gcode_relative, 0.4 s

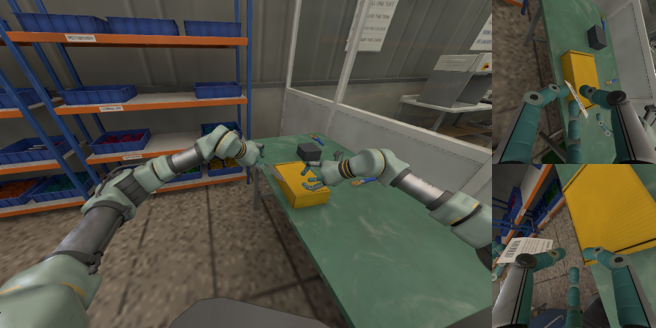R 671 -123 156, 45 59 -67, -41 -53 -74, 31, tips 0 -24 146, 20 12 147, -20 12 146. L 678 70 219, 69 -39 -61, 48 -38 79, 20, tips 0 18 147, 15 -9 146, -16 -9 147. Base. Camera 114 17 561, 83 16 -54, 19 -98 0

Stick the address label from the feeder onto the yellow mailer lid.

T1 G91 G1 X39.4 Y-52.2 Z-6.4 A0.2 B0.0 C-7.5 S31.7
T2 G91 G1 X34.9 Y-54.7 Z2.7 A7.6 B-4.7 C-3.5 S19.9
